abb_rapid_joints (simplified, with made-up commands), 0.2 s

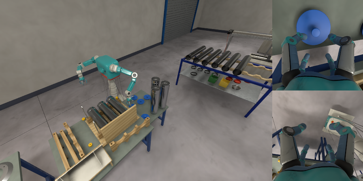R joints 68 39 -61 99 -104 96 99, 452 -137 345, 0 0 -100, -87 49 0, 79, tips 0 -46 123, 47 0 123, 0 46 123, -47 0 123. L joints -52 59 3 103 42 -48 -42, 45 625 103, 1 22 -98, -69 71 16, 74, tips 0 44 123, 44 0 123, 0 -44 123, -44 0 123. Torso joints 432. Base. Camera 800 1699 1464, -49 -59 -64, -75 67 -4
T_ROB_R: MoveAbsJ [67.9,39.2,-60.7,99.4,-103.6,95.8,99.0], v10, fine, tool0;
T_ROB_R: g_MoveTo 79.3;
T_ROB_R: Set_thumb [0.0,-46.5,123.1];
T_ROB_R: Set_index [46.7,0.0,122.7];
T_ROB_R: Set_middle [0.0,46.2,123.0];
T_ROB_R: Set_ring [-46.5,0.0,123.1];
T_ROB_L: MoveAbsJ [-51.7,58.5,3.3,102.6,41.7,-47.7,-42.2], v10, fine, tool0;
T_ROB_L: g_MoveTo 74.4;
T_ROB_L: Set_thumb [0.0,43.8,123.3];
T_ROB_L: Set_index [43.6,0.0,123.0];
T_ROB_L: Set_middle [0.0,-44.0,123.1];
T_ROB_L: Set_ring [-43.8,0.0,122.9];
Set_torso [432.2];
Set_base [0.0,0.0,0.0];

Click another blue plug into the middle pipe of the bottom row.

T_ROB_R: g_MoveTo 79.5;
T_ROB_R: Set_thumb [0.0,-46.7,123.1];
T_ROB_R: Set_index [47.0,0.0,122.7];
T_ROB_R: Set_middle [0.0,46.3,123.0];
T_ROB_R: Set_ring [-46.8,0.0,123.1];
T_ROB_L: MoveAbsJ [-51.0,62.3,1.0,95.1,60.9,-41.9,-54.2], v150, fine, tool0;
T_ROB_L: g_MoveTo 74.9;
T_ROB_L: Set_thumb [0.0,43.8,122.9];
T_ROB_L: Set_index [43.3,0.0,123.0];
T_ROB_L: Set_middle [0.0,-44.4,122.7];
T_ROB_L: Set_ring [-44.1,0.0,122.9];
Set_base [0.2,0.0,0.0];
